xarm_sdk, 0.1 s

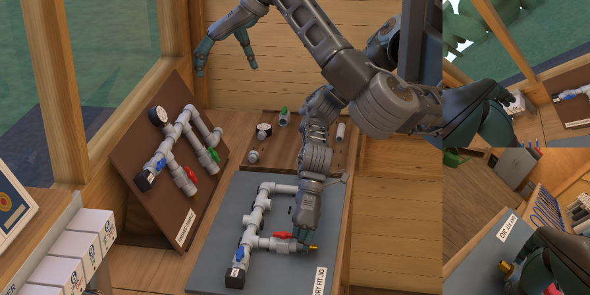R 383 116 36, 14 -4 -99, 33 95 0, 17, tips 15 24 125, 16 68 125, 7 45 63, -10 43 56. L 565 143 554, 0 0 -100, -100 0 0, 96, tips 15 12 123, 21 -106 124, 4 -106 125, -13 -107 122. Base. Camera 686 1536 1107, -6 -88 -47, -99 10 -5
right.set_servo_cartesian([383.1, 116.3, 35.9, 179.9, 8.2, 161.0])
right.set_gripper_position(151)
right.move_thumb(15.2, 24.2, 124.5)
right.move_index(15.5, 67.7, 125.1)
right.move_middle(6.8, 45.0, 62.8)
right.move_ring(-10.1, 42.6, 55.7)
left.set_servo_cartesian([564.9, 143.1, 553.5, 180.0, 0.0, -89.9])
left.set_gripper_position(850)
left.move_thumb(15.1, 12.0, 123.1)
left.move_index(21.1, -105.6, 124.2)
left.move_middle(4.0, -106.2, 125.3)
left.move_ring(-12.6, -106.9, 121.5)
base.move(0.0, 0.0, 0.0)

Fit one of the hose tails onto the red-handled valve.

right.set_servo_cartesian([387.9, 114.4, 35.9, 179.9, 8.2, 161.0])
right.set_gripper_position(19)
right.move_thumb(16.1, 41.0, 120.4)
right.move_index(17.5, 52.1, 120.5)
right.move_middle(6.8, 45.1, 62.7)
right.move_ring(-10.0, 42.7, 55.6)
left.set_servo_cartesian([564.6, 142.9, 553.5, 180.0, 0.0, -90.0])
base.move(0.1, 0.1, 0.0)
